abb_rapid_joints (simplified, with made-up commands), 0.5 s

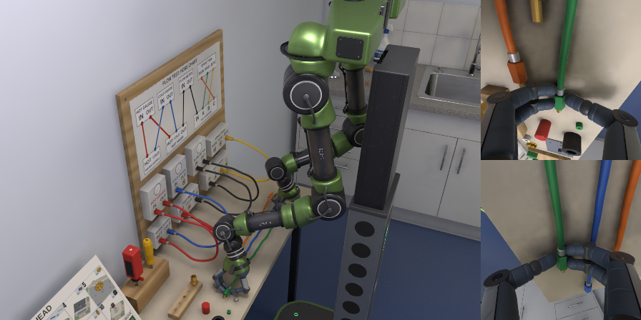R joints -33 -19 91 8 -104 42, 234 -152 852, 16 -27 -95, 98 -4 17, 11, tips 0 -14 128, 12 14 131, -12 15 131. L joints 19 -20 92 -22 -97 -13, 258 352 852, 18 25 -95, -98 4 -17, 11, tips 0 14 128, 12 -14 131, -12 -15 131. Torso joints 841. Base. Camera -260 1354 2106, 36 -76 -54, -91 -42 -1
T_ROB_R: MoveAbsJ [-33.5,-19.1,91.4,8.1,-104.1,42.4], v10, fine, tool0;
T_ROB_R: g_MoveTo 10.9;
T_ROB_R: Set_thumb [0.0,-13.6,127.6];
T_ROB_R: Set_index [11.5,13.8,130.9];
T_ROB_R: Set_middle [-11.5,15.0,131.1];
T_ROB_L: MoveAbsJ [19.1,-19.9,92.0,-21.9,-96.9,-12.9], v10, fine, tool0;
T_ROB_L: g_MoveTo 11.0;
T_ROB_L: Set_thumb [0.0,13.7,127.8];
T_ROB_L: Set_index [11.5,-13.8,130.8];
T_ROB_L: Set_middle [-11.5,-14.9,131.3];
Set_torso [841.0];
Set_base [0.0,0.0,0.0];

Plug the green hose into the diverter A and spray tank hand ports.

T_ROB_R: MoveAbsJ [-34.2,-20.3,93.9,7.7,-104.0,43.4], v20, fine, tool0;
T_ROB_R: g_MoveTo 0.0;
T_ROB_R: Set_thumb [0.0,3.9,115.2];
T_ROB_R: Set_index [11.5,-1.4,121.6];
T_ROB_R: Set_middle [-11.5,-0.9,121.1];
T_ROB_L: MoveAbsJ [19.4,-21.4,94.7,-21.7,-96.4,-13.8], v30, fine, tool0;
T_ROB_L: g_MoveTo 0.0;
T_ROB_L: Set_thumb [0.0,-3.9,114.8];
T_ROB_L: Set_index [11.5,1.5,121.0];
T_ROB_L: Set_middle [-11.5,2.2,120.4];
Set_torso [840.2];
Set_base [0.1,0.0,0.0];
